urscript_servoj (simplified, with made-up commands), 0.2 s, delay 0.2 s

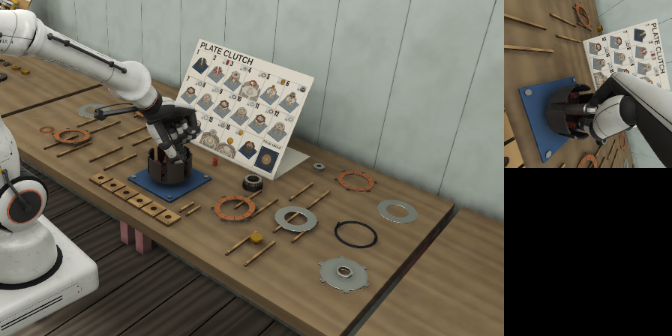R joints -4 -15 138 -10 20 -41, 515 13 68, 19 -40 -90, 82 57 -8, 0, tips 23 51 176, 23 81 178, 10 64 89, -14 60 80, -31 60 73. Torso joints 391. Base. Camera -289 -957 802, 64 57 -51, 70 -71 7
servoj([-0.0756, -0.2673, 2.4119, -0.1715, 0.3467, -0.7188])
rq_move(255)
set_thumb([0.023, 0.051, 0.176])
set_index([0.023, 0.081, 0.178])
set_middle([0.010, 0.064, 0.089])
set_ring([-0.014, 0.060, 0.080])
set_little([-0.031, 0.060, 0.073])
set_torso([0.391])
set_base([0.000, 0.000, 0.0000])

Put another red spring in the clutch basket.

servoj([-0.0870, -0.2613, 2.4142, -0.1958, 0.3373, -0.6825])
set_thumb([0.024, 0.059, 0.174])
set_index([0.024, 0.074, 0.175])
set_middle([0.009, 0.063, 0.089])
set_ring([-0.015, 0.061, 0.080])
set_little([-0.030, 0.059, 0.073])
